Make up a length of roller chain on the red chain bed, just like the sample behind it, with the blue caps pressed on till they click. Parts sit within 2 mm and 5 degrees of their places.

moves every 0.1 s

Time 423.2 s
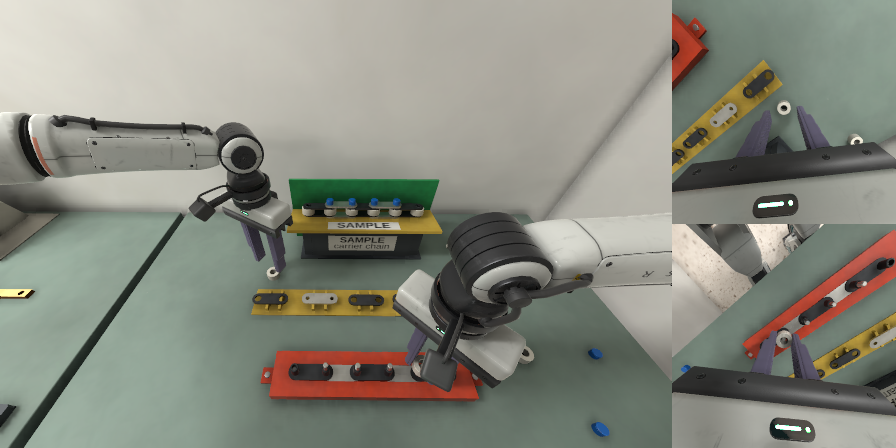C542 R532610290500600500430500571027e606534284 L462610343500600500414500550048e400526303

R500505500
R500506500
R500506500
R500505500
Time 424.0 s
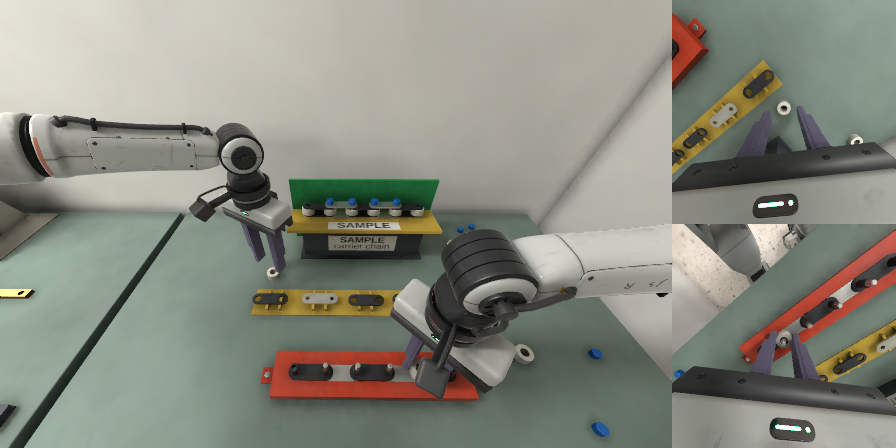C542 R532615290500600500430500571027e606536285 L462610343500600500414500550048e400526303

R500503500
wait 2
R500500500500500500510
R500500500500500500509
hold
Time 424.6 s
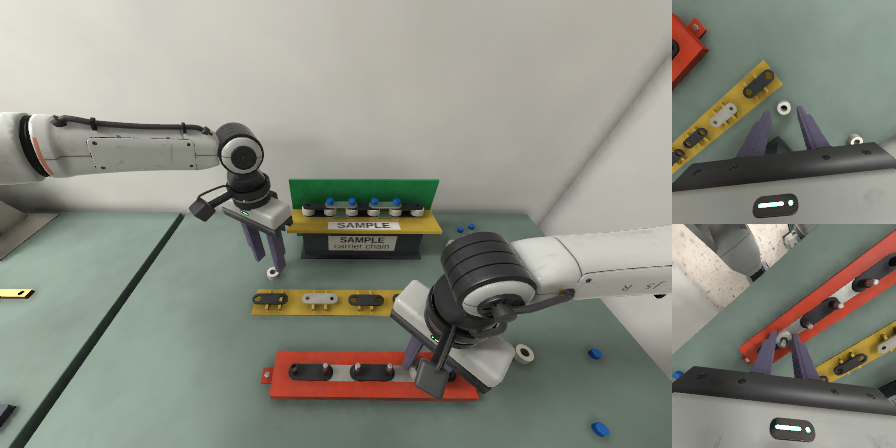C542 R532615290500600500430500571032e606536285 L462610343500600500414500550048e400526303

hold
hold
hold
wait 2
R500494500
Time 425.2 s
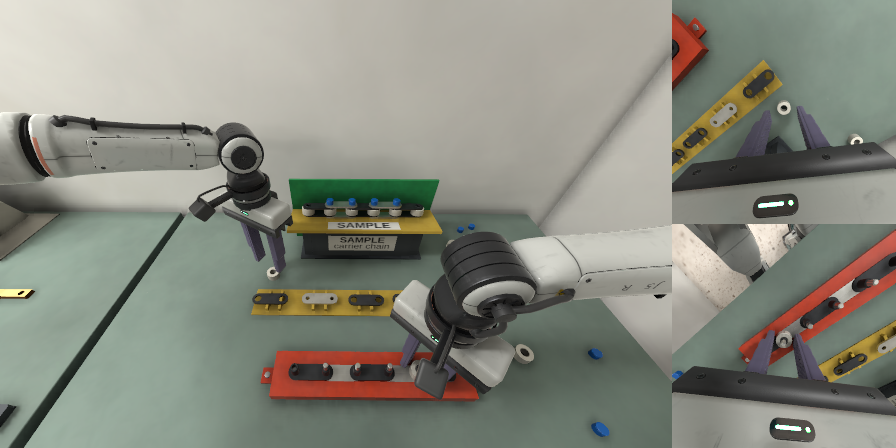C542 R532615290500600500430500571036e606536285 L462610343500600500414500550048e400526303

R500487500
R500479500
R502475500500500500512
R509480502
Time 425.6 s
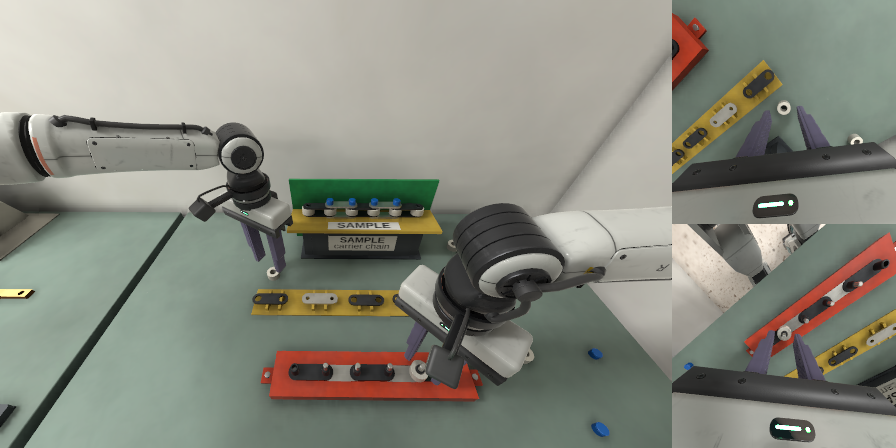C542 R533606291500600500430500571036e607532284 L462610343500600500414500550048e400526303

R518489503
R531496505
R543499508
R554500509e536503454
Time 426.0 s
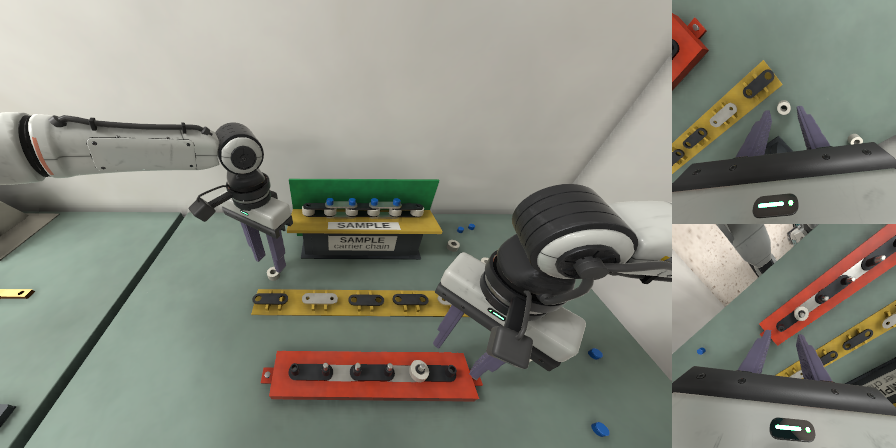C542 R548604293500600500430500571048e618532273 L462610343500600500414500550048e400526303

R560501510e535503448
R560502510
R558504510
R549509509
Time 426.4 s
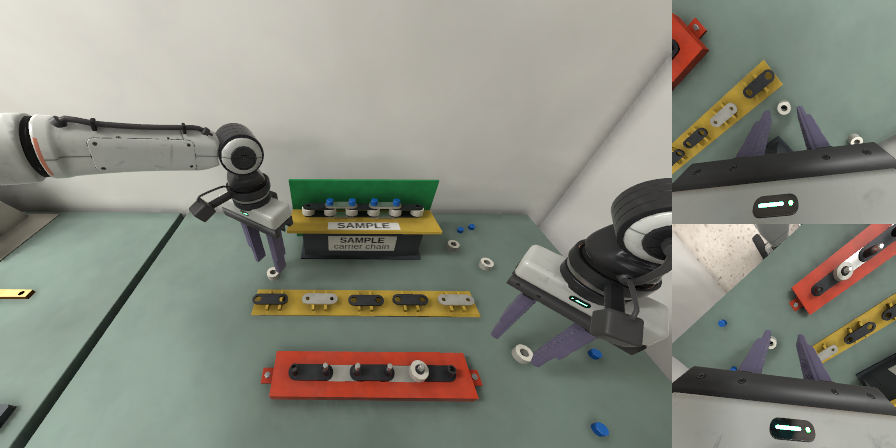C542 R576606298499600500430500571048e632535248 L462610343500600500414500550048e400526303

R537514507
R522513504
R512509502
R505505501
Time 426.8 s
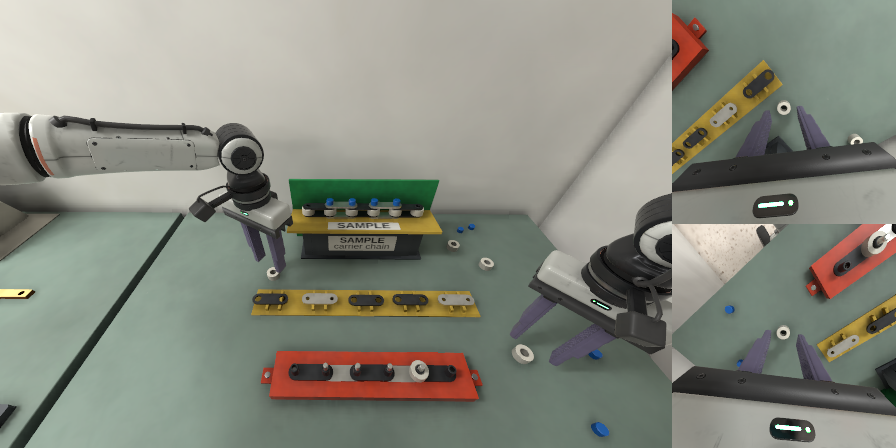C542 R582610299500600500430500571048e633537244 L462610343500600500414500550048e400526303

hold
hold
hold
hold
R500504500
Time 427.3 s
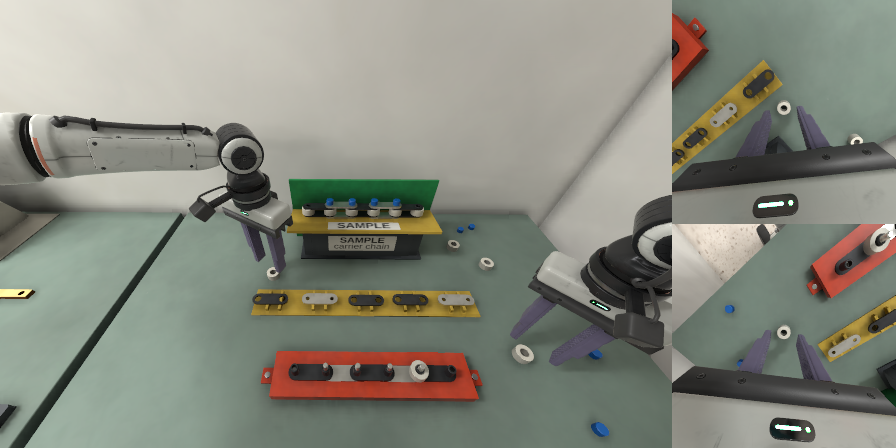C542 R583611299500600500430500571048e633537244 L462610343500600500414500550048e400526303

R500510500
R500519500
R500523500
R500520500
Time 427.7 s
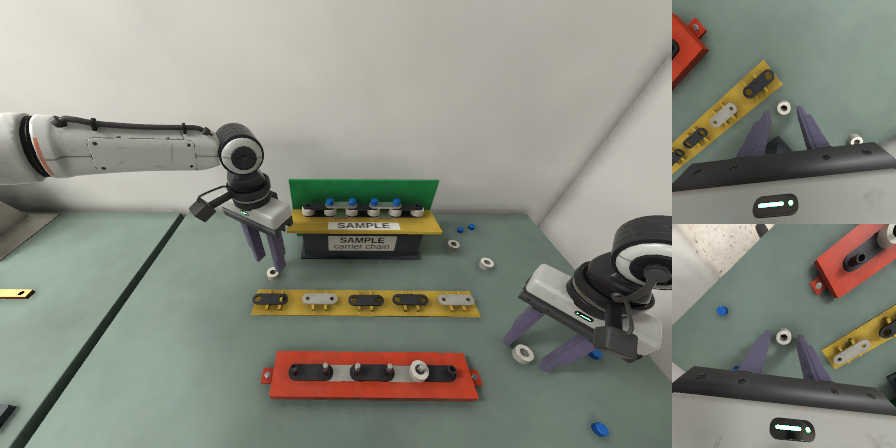C542 R583620299500600500430500571048e633539245 L462610343500600500414500550048e400526303

R500514500
hold
hold
hold
R500500500500500500467
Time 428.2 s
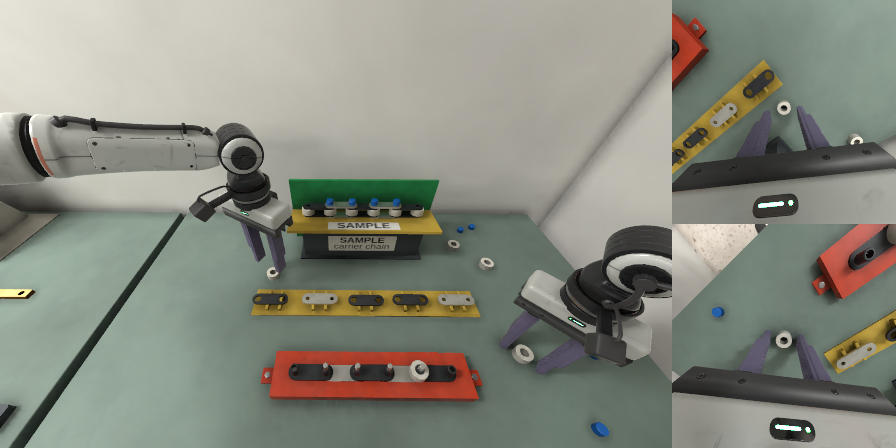C542 R583621299500600500430500571048e633540245 L462610343500600500414500550048e400526303

hold
hold
hold
hold
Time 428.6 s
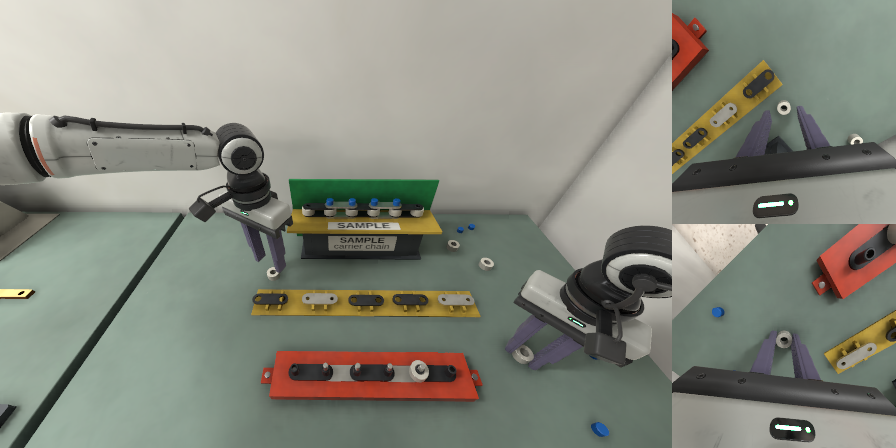C542 R583621299500600500430500571028e633540245 L462610343500600500414500550048e400526303

hold
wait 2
R500494500
R499485500
R499473500
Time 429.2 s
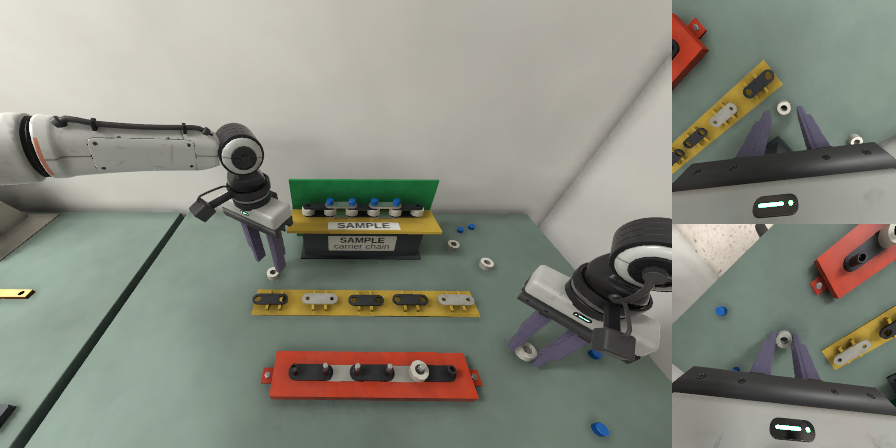C542 R582617299500600500430500571028e633539245 L462610343500600500414500550048e400526303

R497465499e500489498
R488467497e499487504
R476475494
R462486491
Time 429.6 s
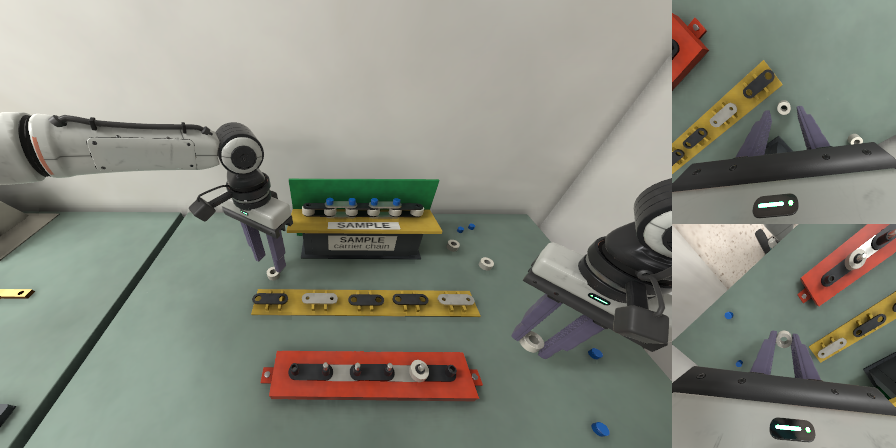C542 R575604298501600500430500571028e632534247 L462610343500600500414500550048e400526303

R450495489
R445500487
R445503487
R455509489e476496538
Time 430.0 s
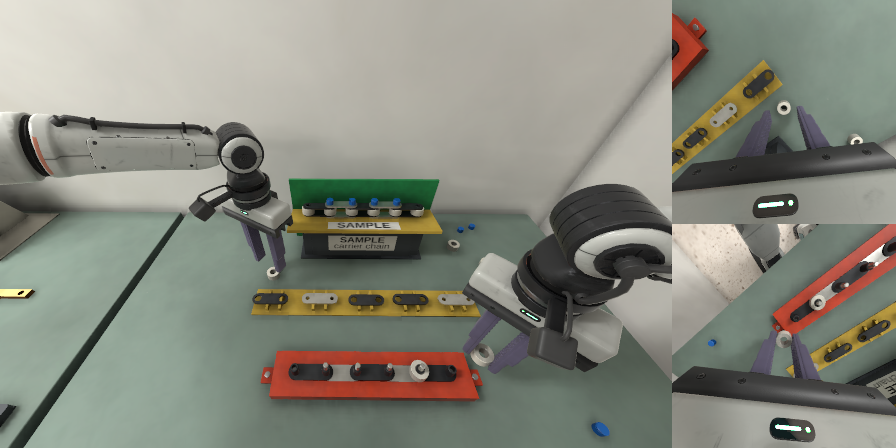C542 R552604292501600500430501571028e623532265 L462610343500600500414500550048e400526303

R467512492e480499528
R481511496
R492509498
R498505499
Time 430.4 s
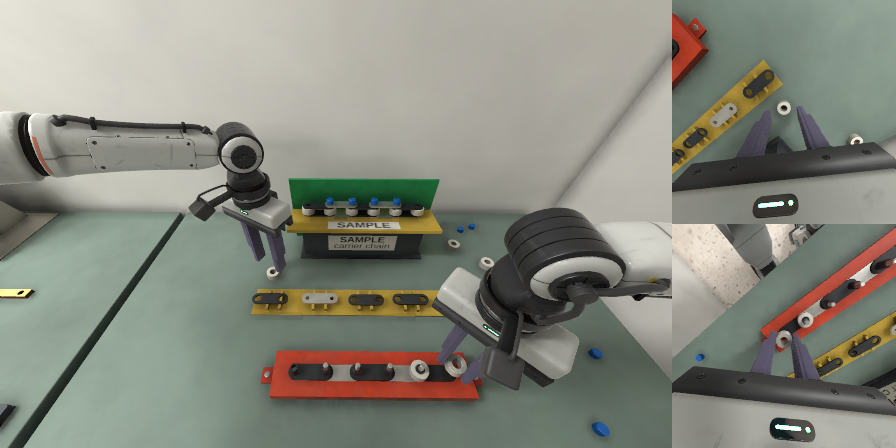C542 R545609290500600500430500571028e617533274 L462610343500600500414500550048e400526303

hold
hold
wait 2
R500501501
R500503501
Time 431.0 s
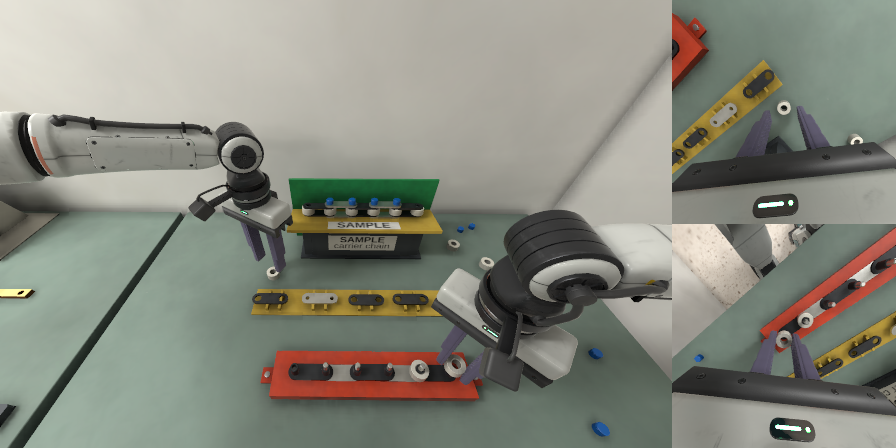C542 R545609290500600500430500571028e617533274 L462610343500600500414500550048e400526303

R500505500
R500506500
R500506500
R500506500
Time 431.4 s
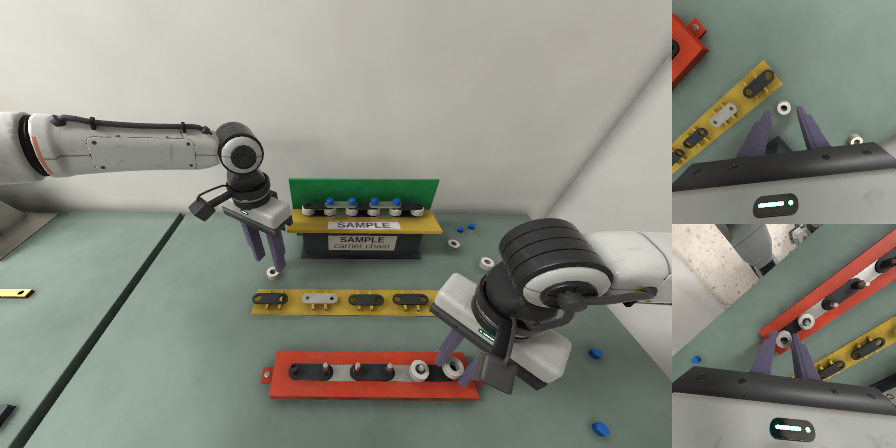C542 R545611290500600500430500571028e617534274 L462610343500600500414500550048e400526303

R500506500
R500505500
R500505500
R500506500
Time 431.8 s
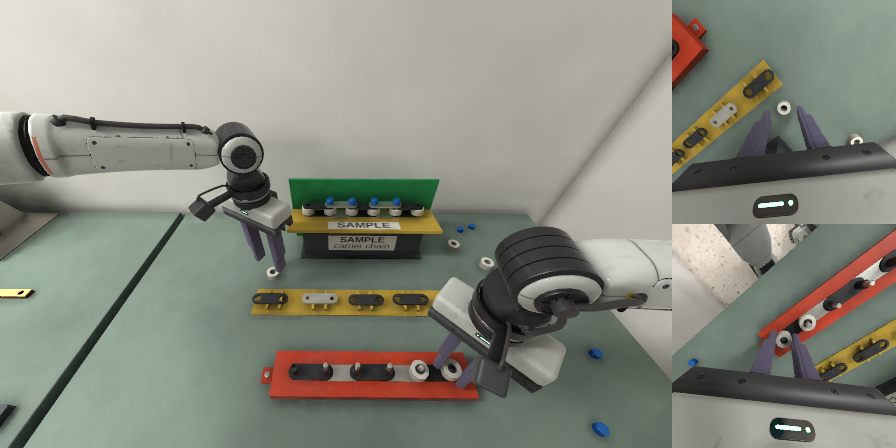C542 R545614290500600500430500571028e617536274 L462610343500600500414500550048e400526303

R500505500
R500503500
hold
hold
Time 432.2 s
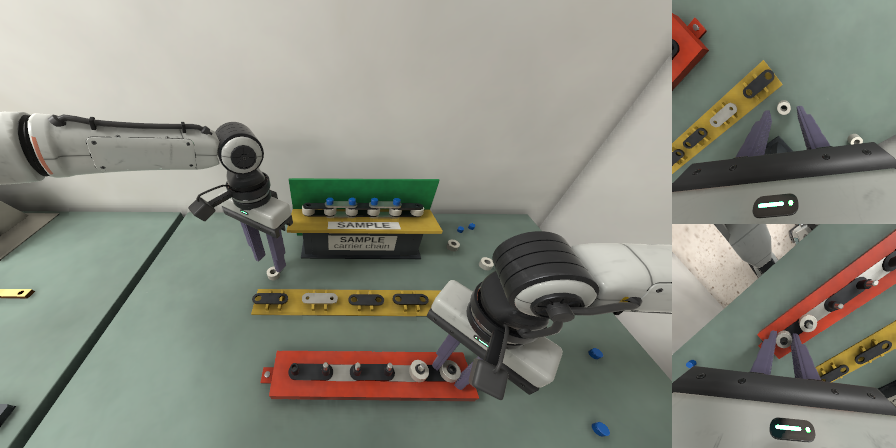C542 R545615290500600500430500571028e617536274 L462610343500600500414500550048e400526303

R500500500500500500510 L500505500
R500500500500500500509 L500511500
L500519500
L500523500
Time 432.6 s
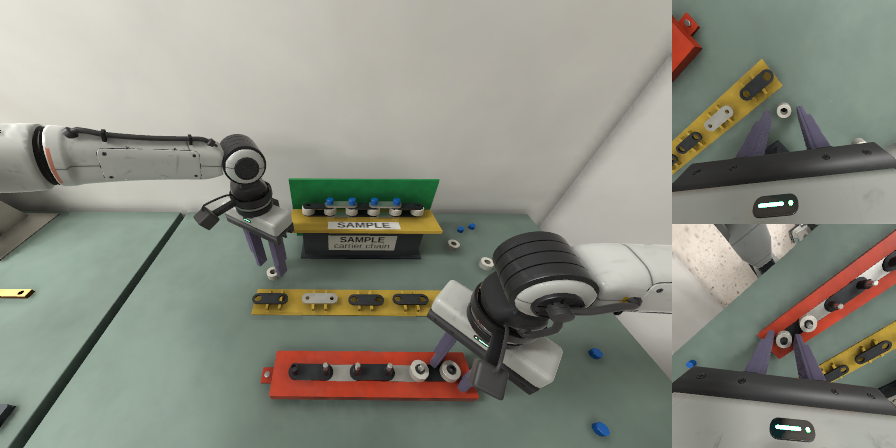C542 R545615290500600500430500571036e617536274 L462616343500600500414500550048e401528304

L500520500
L500513500
L500507500
L500502500
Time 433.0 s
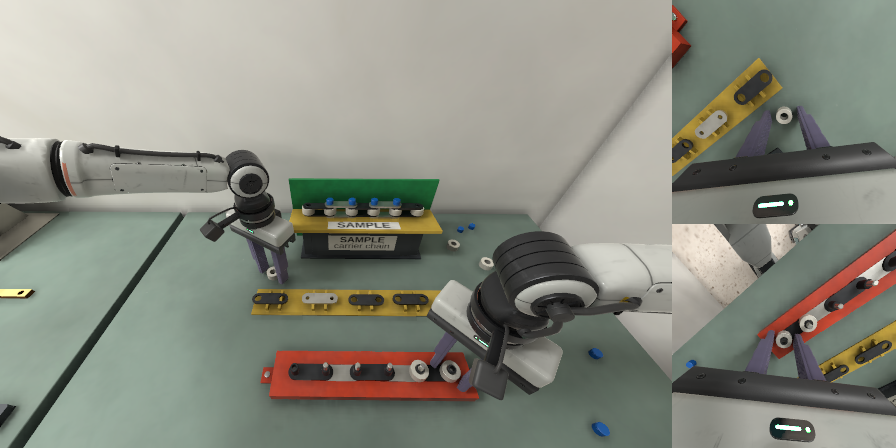C542 R545615290500600500430500571037e617536274 L462621343500600500414500550048e401531304

hold
L500499500500500500466
hold
hold
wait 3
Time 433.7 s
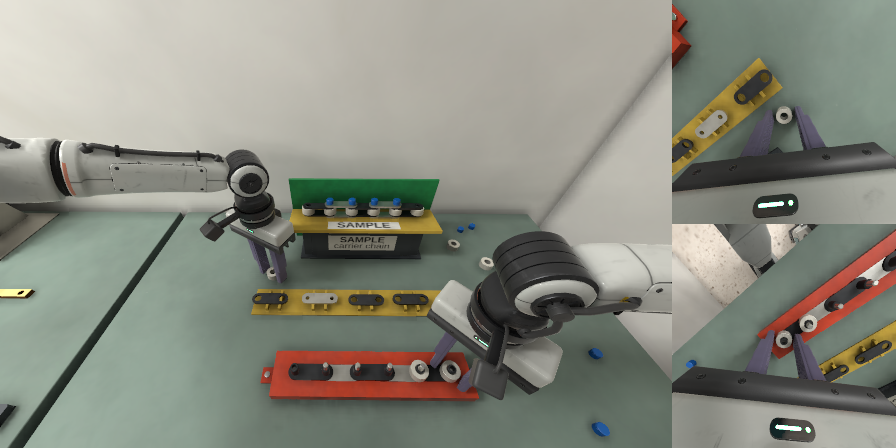C542 R545615290500600500430500571037e617536274 L462621343500600500414500550029e401531304

hold
hold
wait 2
R500493500 L500494500
R500485500 L500485500
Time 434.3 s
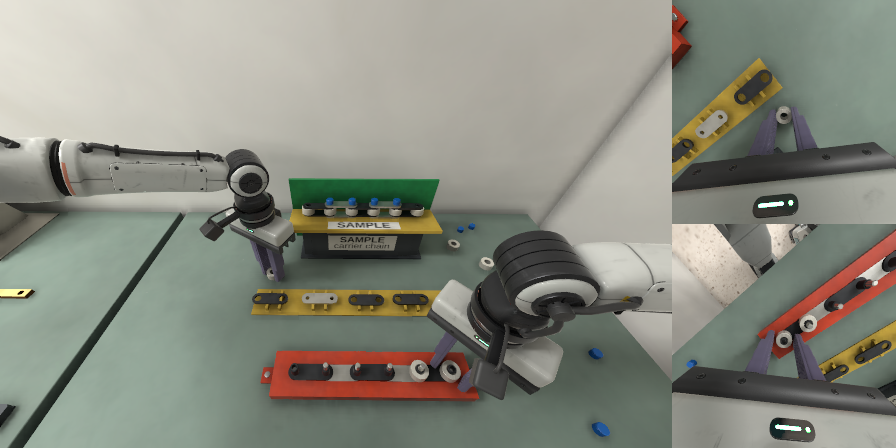C542 R545614290500600500430500571037e617536274 L462620343500600500414500550027e401531304

R501478501 L500472499e498485497
R502474503500500500512 L502464496e496482495
R508481510 L505467486e495483494
R515491520 L509476475e497486495
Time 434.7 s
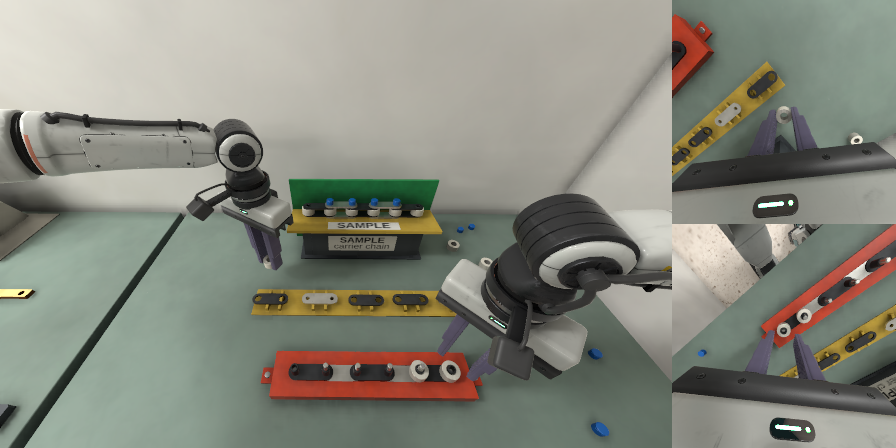C542 R546605292500600500430500571037e618532272 L463607340500600500414500550027e399524302

R524497533 L515487461e497490496
R532499544 L519495449e500492498
R537501550 L522499442e503491500
R540501553 L523500439
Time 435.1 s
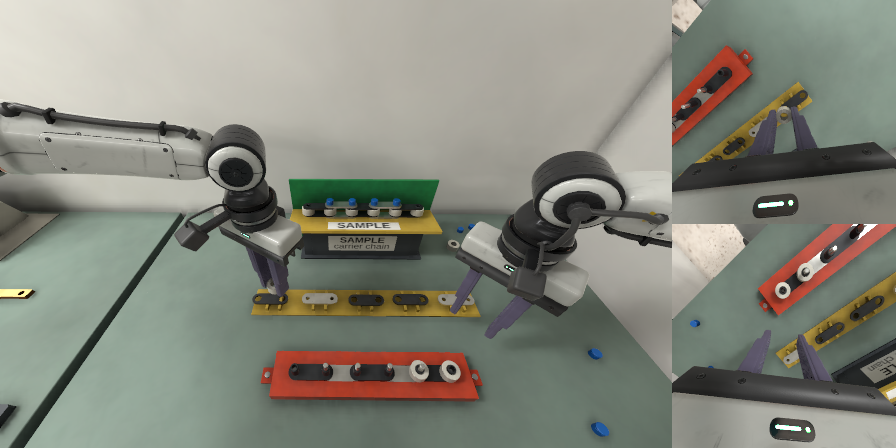C542 R559604310500600499430500571049e621532268 L470603320500600501414499550027e399520301

R541501555 L523502439
R541501556 L522504443
R540501555 L518508454
R538503553 L513512466e520501509
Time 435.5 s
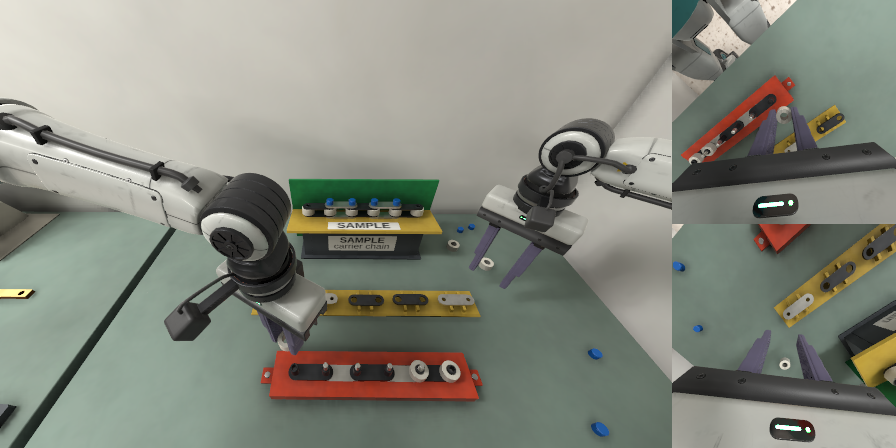C542 R577604334499600499430500571049e619534272 L479605296499600501414499550027e408518305

R532509546 L508512480e514502506
R526514536 L504509491
R517514523 L501505497
R508511513
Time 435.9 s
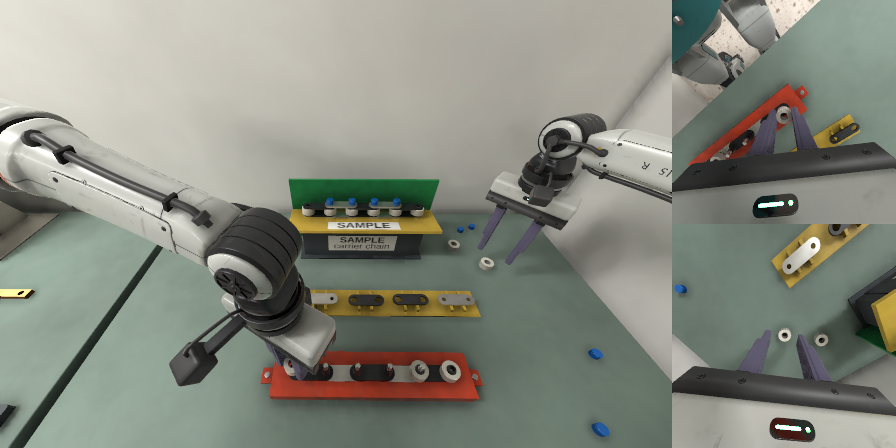C542 R588609349500600499430501571049e613536279 L481609290500600500414500550027e412519307

R503506506
hold
hold
hold
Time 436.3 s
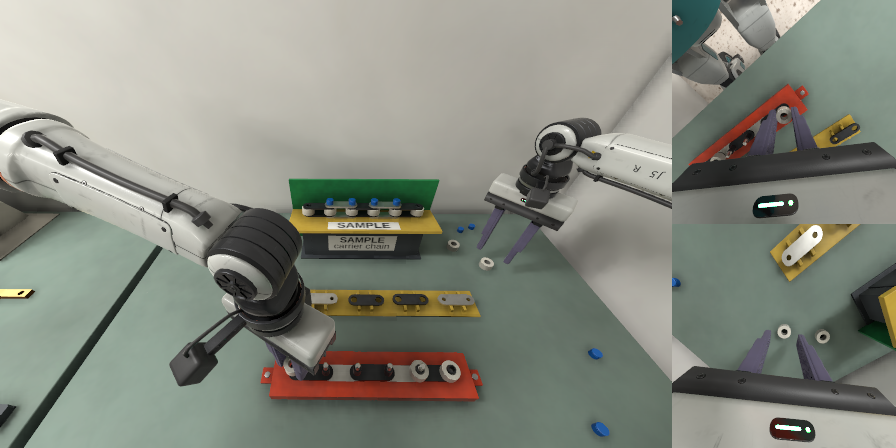C542 R589610351500600500430500571049e612537280 L481609291500600500414500550027e412519307

hold
L500501500
L500502500
L500504500
L500506500
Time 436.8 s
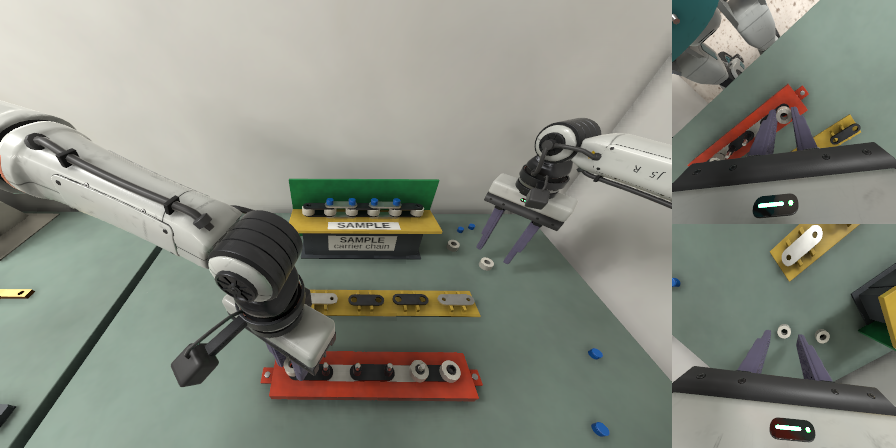C542 R589610351500600500430500571049e612537279 L481610291500600500414500550027e412520307

L500506500
L500506500
L500506500
L500506500
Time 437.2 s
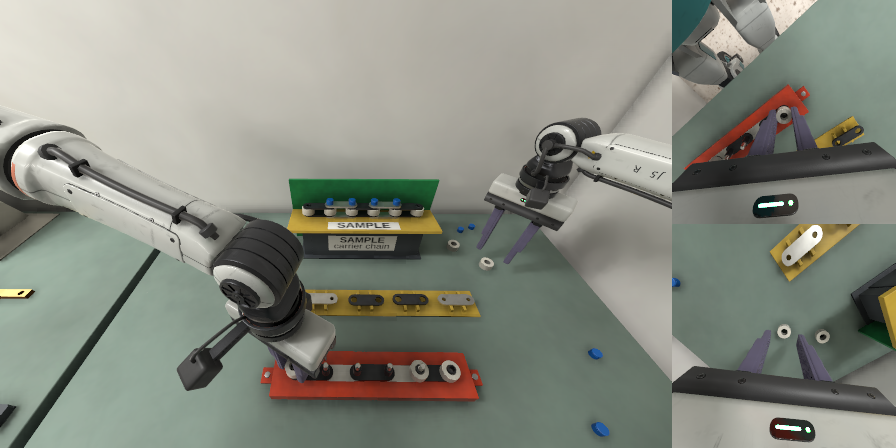C542 R589610351500600500430500571049e612537279 L481612291500600500414500550027e412521308

L500505500
L500505500
L500505500
L500504500
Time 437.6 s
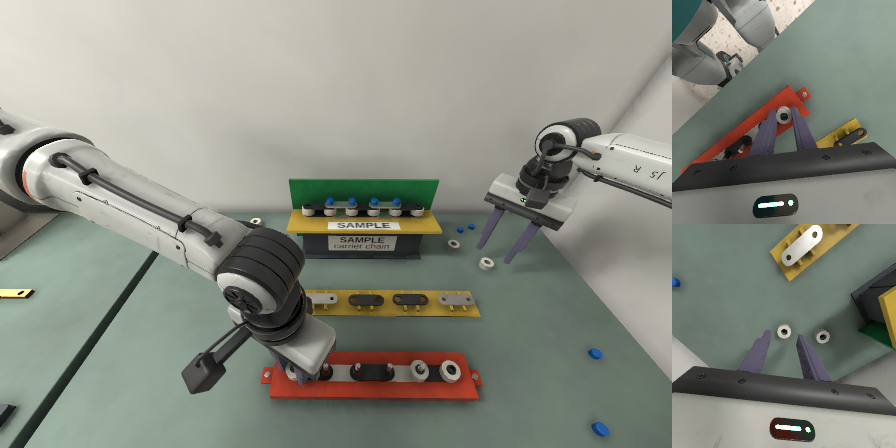C542 R589610351500600500430500571049e612537279 L481615291500600500414500550027e413523308

L500502500
hold
hold
R499505500 L500501500500500500510
R499510499 L500501500500500500509
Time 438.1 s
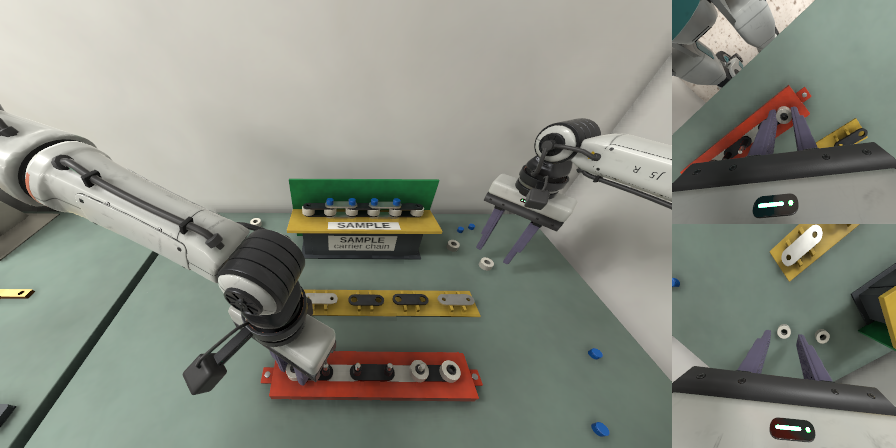C542 R589611351500600500430500571049e612537280 L481615291500600500414500550027e413523308

R499518499e500505501
R500523500e499505501
R500521500
R500514500
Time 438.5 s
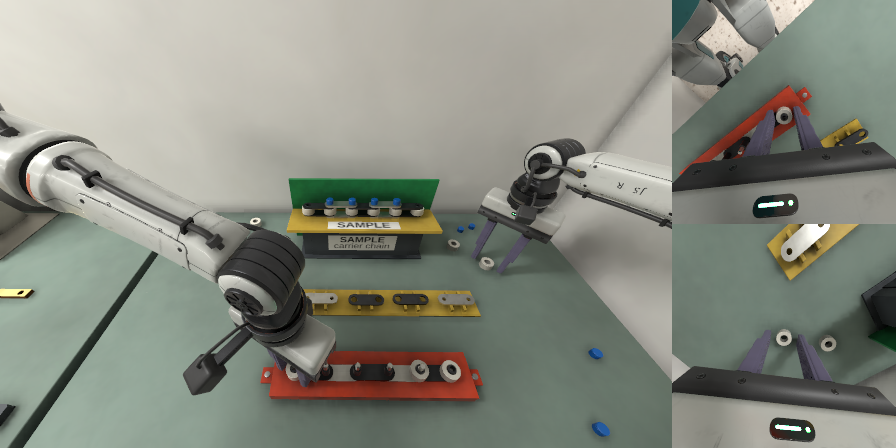C542 R589619350500600500430500571049e612540280 L481615290500600500414500550036e413523308

R500506500
hold
hold
R500500500500500500466
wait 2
